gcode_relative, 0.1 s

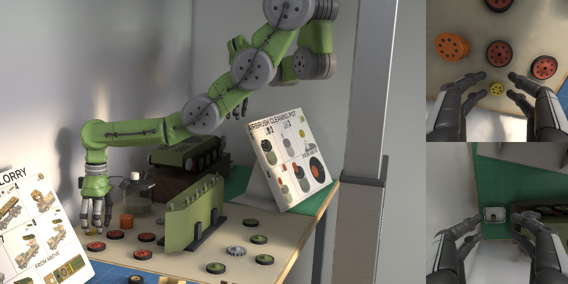R 394 -521 225, 0 0 -100, 6 100 0, 50, tips 18 -33 147, 18 33 147, -18 33 146, -18 -33 147. L 572 231 28, 0 0 -100, -17 99 0, 36, tips 19 26 147, 18 -26 146, -18 -26 147, -18 26 147. Base. Camera -172 1569 639, 29 -93 -24, -95 -31 4

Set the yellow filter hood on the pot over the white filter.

T1 G91 G1 X0.0 Y0.0 Z0.0 A0.0 B0.0 C0.0 S50.0
T2 G91 G1 X0.1 Y0.4 Z-4.1 A0.0 B0.0 C0.0 S22.3
T2 M100 (thumb) 0.0 -2.1 0.2
T2 M100 (index) 0.0 1.4 0.1
T2 M100 (middle) 0.0 1.3 0.1
T2 M100 (ring) 0.0 -1.1 0.3
